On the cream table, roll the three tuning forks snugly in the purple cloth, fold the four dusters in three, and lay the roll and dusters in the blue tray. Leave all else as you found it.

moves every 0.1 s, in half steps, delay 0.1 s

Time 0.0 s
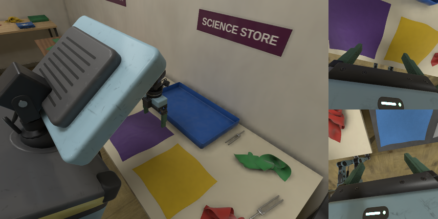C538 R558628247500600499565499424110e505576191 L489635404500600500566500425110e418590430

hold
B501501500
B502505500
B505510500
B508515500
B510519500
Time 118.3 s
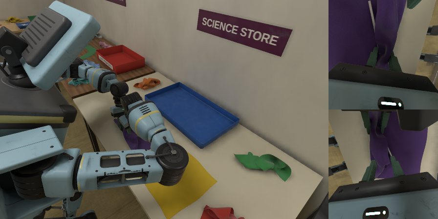C538 R464664413490597522576493564040e503616333 L448677431512594467417491445028e374614486

R510512503490498506500 L497502499508502486500
L500500500
L500500500
R500500500500500500500
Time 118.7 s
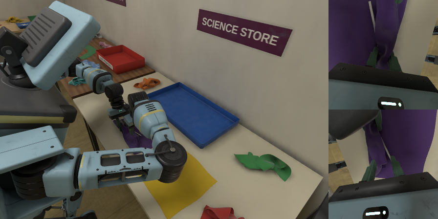C538 R466666414486598516575500566040e503617335 L448678431519594471416500446028e373614486

hold
hold
hold
hold
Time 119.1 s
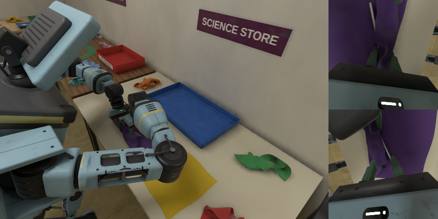C538 R466666414486598515575500566040e503617335 L448678431518594471416500446028e373614486

hold
hold
hold
hold
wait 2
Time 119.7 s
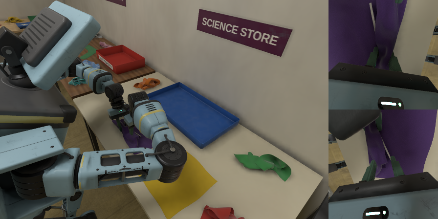C538 R466666414486598516575500566040e503617335 L448678431518594471416500446028e373614486

hold
hold
R484504504503508501517
R471506509505516502533
R465510509506518504500
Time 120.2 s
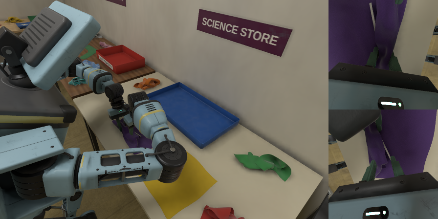C538 R463667415486597518579500561058e502618335 L448678431518594471416500446028e373614486

R469512510506516504519
R479518506503510503500
R490524502501504502500
R498530501500502500500e499506498
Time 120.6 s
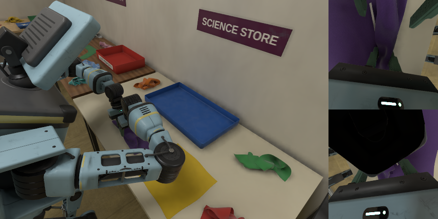C538 R458670416486597522584500555077e501622336 L448678431518594471416500446028e373614486

R500536500e497510499
R500534500
R499530498
R500516500
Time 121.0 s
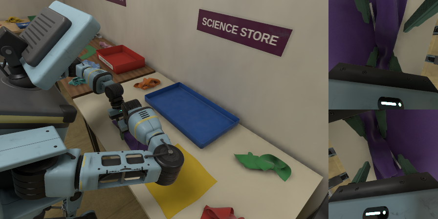C538 R458677416486597521584500554077e501624336 L448678431518594471416500446028e373614486

hold
hold
hold
hold
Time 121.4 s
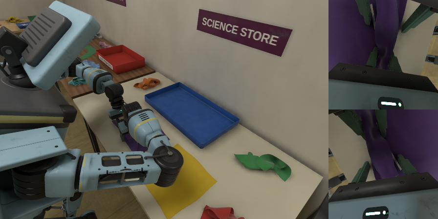C538 R458678416486597522584500554077e501625336 L448678431518594471416500446028e373614486

hold
hold
R500498500
hold
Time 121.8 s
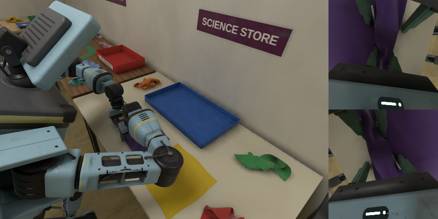C538 R458678416486597522584500554077e501625336 L448678431518594471416500446028e373614486

hold
hold
R500500500500500500495
hold
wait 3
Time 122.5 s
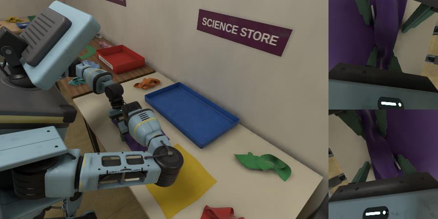C538 R458678416486597522584500554072e501624336 L448678431518594471416500446028e373614486

hold
R499500498500500500495
hold
hold
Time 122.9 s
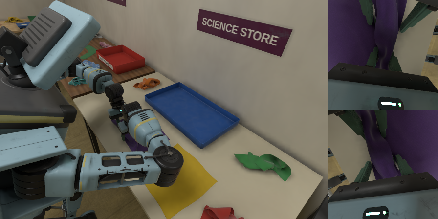C538 R458678416486597522584500554067e501625336 L447678431518594471416500446028e373614486

hold
R498500501500500500495
R497500499
hold
hold
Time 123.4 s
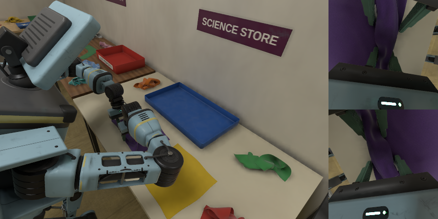C538 R458678416486597522584500554062e501625336 L447678431518594471416500446028e373614486

R500500500500500500495
hold
R500500500500500500495
R499500498
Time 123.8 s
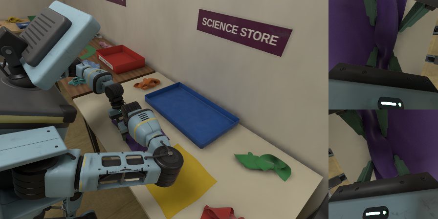C538 R458678416486597522584500554052e501625336 L448678431518594471416500446028e373614486

R499500498500500500496
hold
hold
hold
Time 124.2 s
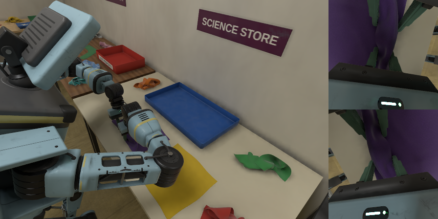C538 R458678415486597522584500554048e501625336 L447678431518594471416500446028e373614486

R498500501500500500495
hold
R497500499500500500497
hold
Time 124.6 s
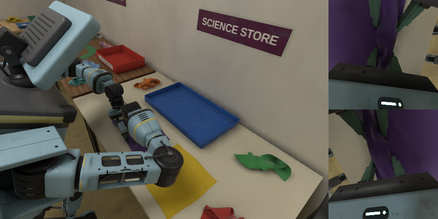C538 R458678416487597522584499554041e501625336 L447678430518594471415500447028e373614486

hold
R499502498501500502495
hold
R497502499498500501500
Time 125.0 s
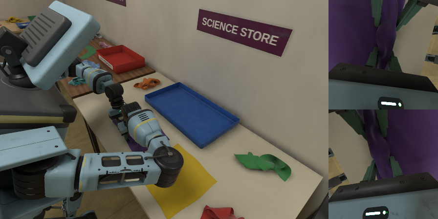C538 R458678415486596522584500554036e501625335 L447678430518594471415500447029e373614486

hold
R498500501500500500495
hold
R497502499500500500497 L503498501501496497500
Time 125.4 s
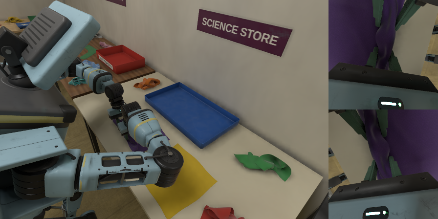C538 R458678415486597522584500554032e501625336 L447678431518594471415500447029e373614486

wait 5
L499500498
hold
L499502498
hold
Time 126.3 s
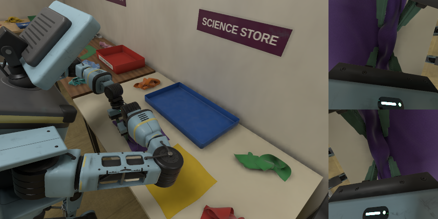C538 R457678415486597522584500554029e501625336 L448678431520594471416501445028e373614487

hold
hold
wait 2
L500502500501502502510
L500502500501502502508
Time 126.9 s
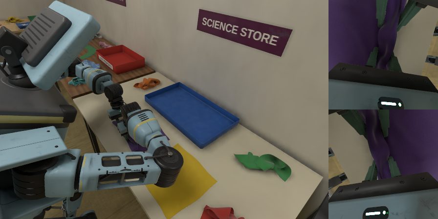C538 R457678415486597522584500554029e501625336 L448678430519594471416501446038e373614486

L500502500
hold
L498498501
hold
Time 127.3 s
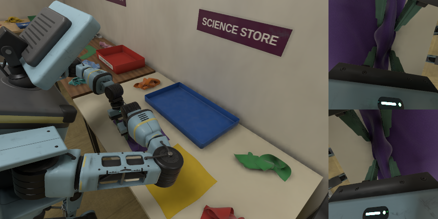C538 R457678415486597522584500554029e501625336 L447679430519594471416500446036e373614486

hold
L500502500
hold
hold
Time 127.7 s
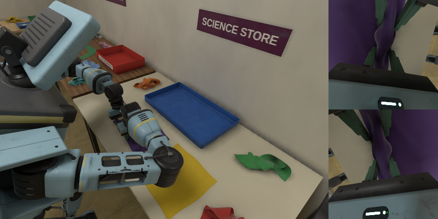C538 R457678415486597522584500554029e501625336 L447679431519594471416500446036e373614486

L501478502
L498458505
L497448508
L498454511
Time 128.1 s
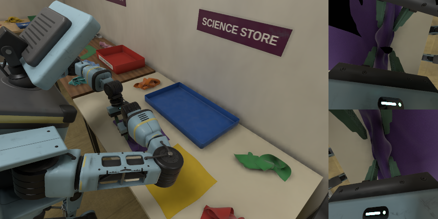C538 R457678415486597522584500554029e501625336 L447671431519594471416500446036e372611487

L505468519503498501500e499474503
L513480529506498504497
L529488547510498509500
L541492561515496511497
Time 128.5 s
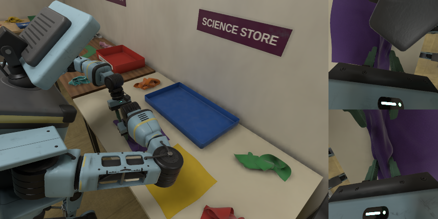C538 R457678415486597522584500554029e501625336 L451666440515596477417500445032e373606487

L547494568517496511500
L548496565519496510500
L543500556517498511500e545482476
L538506548514498509500e540486476
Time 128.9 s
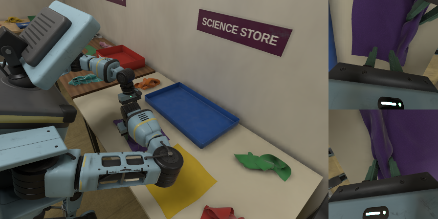C538 R457678415486597522584500554029e501625336 L459666451508599487418499443032e382603482

L533518541514498508500
L529528536513500506500
L523534527510500505500
L518526519508500503500
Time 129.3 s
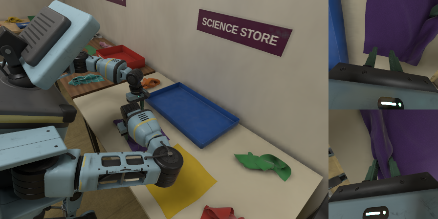C538 R457678415486597522584500554029e501625336 L466671459503600496418500442032e390604478

L508516510
hold
hold
L500500500
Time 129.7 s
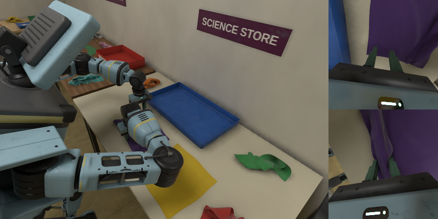C538 R457678415486597522584500554029e501625336 L467673460502600497418500443032e391605477

R500500500500500500508
hold
hold
hold
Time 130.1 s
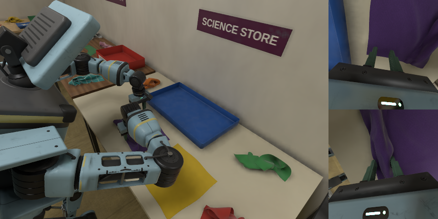C538 R457678415486597522584500554037e501625336 L467673460502600497418500443032e391605477

hold
hold
hold
hold
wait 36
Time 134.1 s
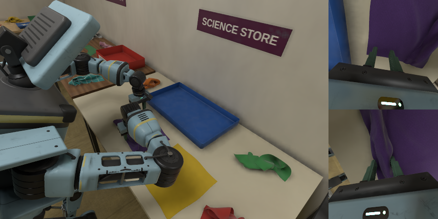C538 R457678415486597522584500554037e501625336 L467673460502600497418500443032e391605477

hold
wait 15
R500496500
R502478499 L501500504
R503460497500500500497 L501498508
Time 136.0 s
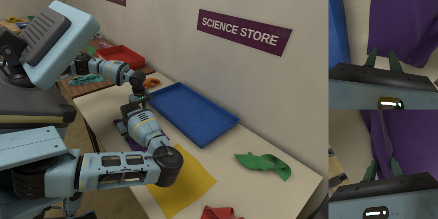C538 R457676415486597522584500554037e501624336 L467673461502600497418500443032e391605477

R506452493 L499498509
R510456492 L500498511
R521470492498500501500 L502498510
R533484492497500499500 L501500508
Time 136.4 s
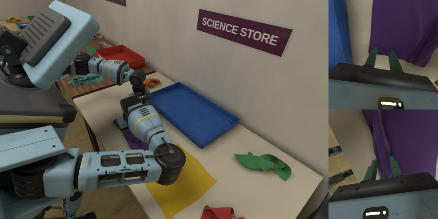C538 R460667414486597521584500554034e502619334 L467672463502600497418500443032e391605477

R551490493494500496500 L501500508501502502500
R568492493492500495500 L501500508503504503500
R581494494489500494500 L503500507
R586496495489500494497 L503500507503504501500
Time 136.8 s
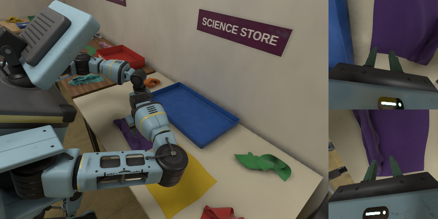C538 R474666412490598516584500554034e504616331 L467672464501600499417500444032e392605476

R579496500489500494500e504478500 L503500507503504501500
R574498502489500494500 L500500506
R564504505491500493500 L500500506
R556512506491500493500 L500500506
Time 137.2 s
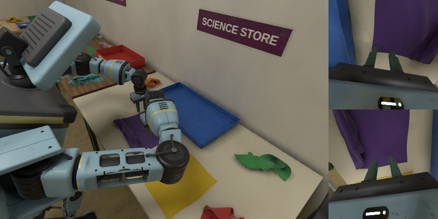C538 R489665412494599508584501554031e504613332 L467672466500600500416500446032e392605476

R550522509491500493500 L500502506
R547528510491502493500 L498504507
R538530509493502492500 L498502507
R527524509493500494500 L500502504
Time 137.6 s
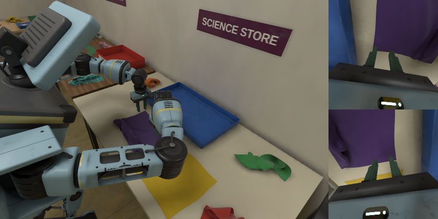C538 R500672414499600501584500554031e503614337 L467673467500600500416500446032e392606476

R515514505
hold
hold
hold
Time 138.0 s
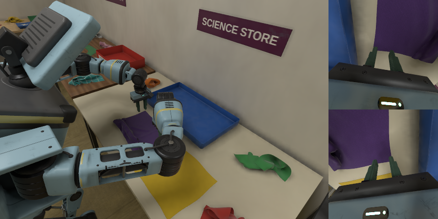C538 R501673415499600500584501554031e502615338 L467673467500600500416500446032e392606476

R500506500 L498506501
R501514497 L499514503e506500498
R503520497 L501520504
R503522497 L503520503
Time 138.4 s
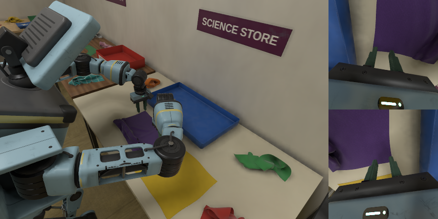C538 R501675414500600500584500554031e502616338 L467675468500600500416500446032e392606476

R502520495 L499520503
R501514497 L499514503
R502508499 L501508502
R500504500
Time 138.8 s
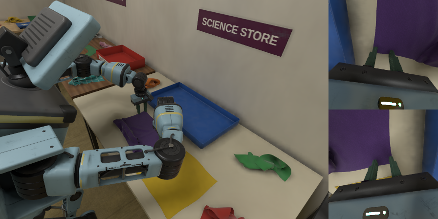C538 R502678414500600500584500554031e502617338 L467678468500600500416500446032e392608476

L500500500
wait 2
R500502500 L500502500
R500506500 L500506500
R500508500 L500508500
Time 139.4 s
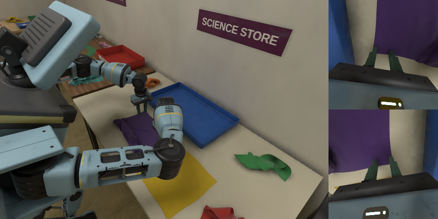C538 R502679414500600500584500554031e502618338 L467679468500600500416500446032e392608475

R500508500 L500508500
R500508500 L500506500
R500508500 L500506500
L500508500
